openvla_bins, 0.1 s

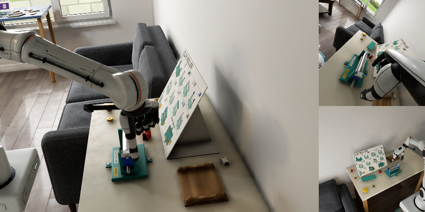R -71 112 1107, 9 86 51, 3 -51 86, 74, tips 22 1 177, 22 129 178, 9 62 106, -14 57 94, -31 55 84. Base. Camera 730, -8 -89 -45

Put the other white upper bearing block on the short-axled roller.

141 131 129 129 141 135 104 128 132 128 128 125 128 128 128 128 128 128 128 128 128 128 128 128 128
